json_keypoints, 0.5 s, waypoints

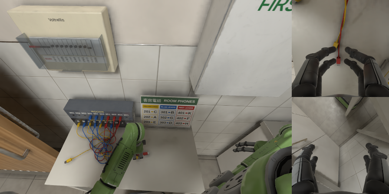R 242 -562 980, 0 0 -100, 77 64 0, 126, tips 18 -74 147, 18 74 147, -18 74 147, -18 -74 147. L 366 13 895, 0 0 -100, 100 5 0, 21, tips 18 18 146, 18 -19 147, -18 -19 147, -18 18 147. Base. Camera 110 -11 1661, 66 -7 -75, -11 -99 0
{"right": {"points": [241.8, -562.2, 1100.2, 186.0, -608.8, 980.0, 298.2, -515.2, 980.4], "thumb": [18.4, -73.8, 146.7], "index": [18.4, 73.7, 146.7], "middle": [-18.4, 73.7, 146.7], "ring": [-18.4, -73.7, 146.7]}, "left": {"points": [365.2, 12.4, 1014.9, 385.9, 13.6, 895.0, 345.1, 11.7, 894.9], "thumb": [18.4, 18.3, 146.5], "index": [18.4, -18.6, 146.6], "middle": [-18.4, -18.6, 146.5], "ring": [-18.4, 18.1, 146.7]}, "base": [0.0, 0.0, 0.000]}

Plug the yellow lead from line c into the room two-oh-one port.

{"right": {"points": [241.6, -561.8, 1100.4, 185.9, -608.4, 980.2, 298.1, -514.8, 980.7]}, "left": {"points": [365.1, -10.7, 1015.4, 385.8, -9.9, 895.4, 344.6, -11.7, 895.4], "thumb": [18.4, 18.3, 146.4], "index": [18.4, -19.2, 146.1], "middle": [-18.4, -19.1, 146.7], "ring": [-18.4, 18.0, 146.8]}}
